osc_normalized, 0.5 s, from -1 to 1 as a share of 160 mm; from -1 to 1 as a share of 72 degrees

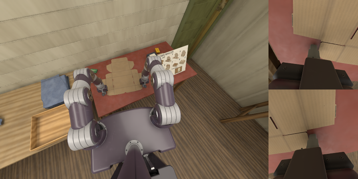R 474 -240 12, 0 0 -100, -3 -100 0, 0. L 487 194 12, -1 0 -100, -3 -100 0, 0. Base. Camera 5 -15 906, 44 -11 -89, -24 -97 0

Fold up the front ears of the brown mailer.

[-0.001, 0.062, 0.042, 0.000, 0.000, 0.000, 1.00, 0.007, -0.063, 0.042, 0.000, 0.000, 0.000, 1.00, 0.000, 0.000, 0.000]
